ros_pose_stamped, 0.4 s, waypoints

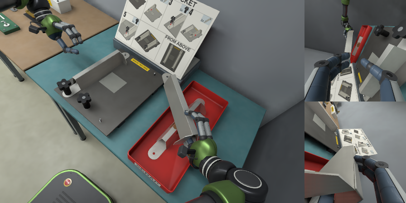R 536 -288 144, 72 70 0, 25 -26 93, 0, tips 0 -4 142, 12 5 144, -12 3 143. L 530 188 155, -1 -98 -21, -26 21 -94, 25, tips 0 22 145, 12 -21 147, -12 -21 146. Base. Camera 237 -289 568, 52 23 -82, 55 -83 12
right_pose: {position: {x: 0.5362, y: -0.2876, z: 0.1443}, orientation: {x: 0.389, y: 0.590, z: 0.691, w: 0.152}}
right_gripper: {position: 0.0000}
right_thumb: {thumb_x: 0.0000, thumb_y: -0.0044, thumb_z: 0.1416}
right_index: {index_x: 0.0115, index_y: 0.0050, index_z: 0.1439}
right_middle: {middle_x: -0.0115, middle_y: 0.0030, middle_z: 0.1430}
left_pose: {position: {x: 0.5303, y: 0.1883, z: 0.1549}, orientation: {x: 0.098, y: -0.773, z: 0.621, w: 0.088}}
left_gripper: {position: 0.0255}
left_thumb: {thumb_x: 0.0000, thumb_y: 0.0218, thumb_z: 0.1454}
left_index: {index_x: 0.0115, index_y: -0.0210, index_z: 0.1466}
left_middle: {middle_x: -0.0115, middle_y: -0.0206, middle_z: 0.1463}
base: {forward: 0.0000, left: 0.0000, turn_left: 0.000}

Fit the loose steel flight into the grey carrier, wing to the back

right_pose: {position: {x: 0.5279, y: -0.1588, z: 0.1468}, orientation: {x: 0.223, y: 0.653, z: 0.723, w: -0.037}}
right_thumb: {thumb_x: 0.0000, thumb_y: 0.0172, thumb_z: 0.1279}
right_index: {index_x: 0.0115, index_y: -0.0139, index_z: 0.1329}
right_middle: {middle_x: -0.0115, middle_y: -0.0076, middle_z: 0.1380}
left_pose: {position: {x: 0.5302, y: 0.1885, z: 0.1550}, orientation: {x: 0.098, y: -0.773, z: 0.621, w: 0.087}}
left_gripper: {position: 0.0254}
left_thumb: {thumb_x: 0.0000, thumb_y: 0.0217, thumb_z: 0.1461}
left_index: {index_x: 0.0115, index_y: -0.0207, index_z: 0.1471}
left_middle: {middle_x: -0.0115, middle_y: -0.0211, middle_z: 0.1467}
base: {forward: -0.0001, left: 0.0001, turn_left: 0.000}
